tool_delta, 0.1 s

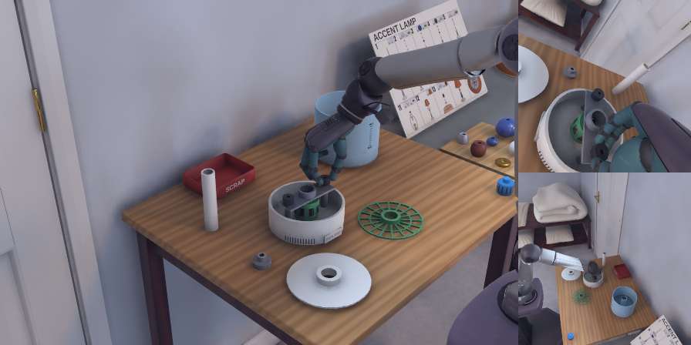R 121 768 1253, 1 100 1, -96 1 -27, 16, tips 15 30 124, 24 61 125, 6 62 125, -10 42 56, -22 42 51. Base. Camera 867, -1 52 86, 100 2 0

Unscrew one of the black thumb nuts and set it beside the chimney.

R499500500499501427485t501521493i498491497m500492496r500500500l501500500 B500500500
